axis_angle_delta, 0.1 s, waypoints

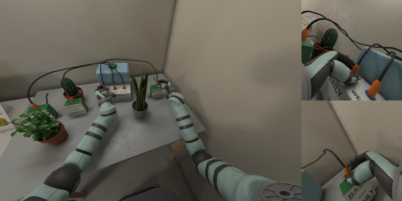R 693 -244 118, 77 59 -25, 62 -78 6, 24, tips 13 21 104, 20 57 105, 6 58 105. L 751 94 87, 92 -35 -16, -38 -90 -21, 22, tips 13 -22 105, 20 -57 105, 6 -57 105. Base. Head -16 34. Camera 200 -25 516, 65 -23 -73, -27 -96 6

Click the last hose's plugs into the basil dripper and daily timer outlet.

right position: 0.0 0.0 0.0; rotation: -0.43 -0.87 0.23 0.2; gripper: 2.5; thumb: -0.1 -0.1 0.0; index: 0.0 0.1 0.0; middle: 0.0 0.0 0.0
left position: 0.0 0.0 -0.1; gripper: 2.1; thumb: 0.0 0.0 0.0; index: 0.1 0.1 0.0; middle: 0.0 0.0 0.0
base: 0.0 0.0 0.0
head: 0.6 -0.3
